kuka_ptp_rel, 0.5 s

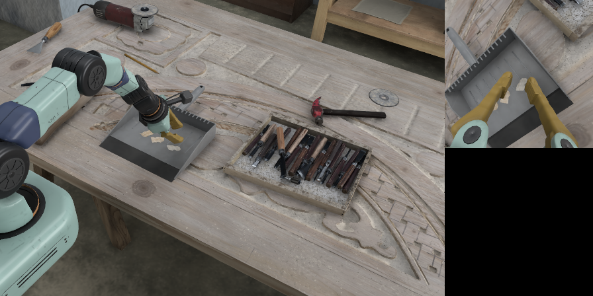R joints -6 73 67 -48 15 107, 545 5 722, 51 -14 -85, -74 -56 -36, 26. Torso joints 649. Camera -173 -496 1488, 65 33 -68, 50 -86 7

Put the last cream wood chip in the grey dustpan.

PTP_REL {A1 -0.43, A2 -17.18, A3 21.64, A4 -14.79, A5 -2.26, A6 15.39}
GRIP(74.4)
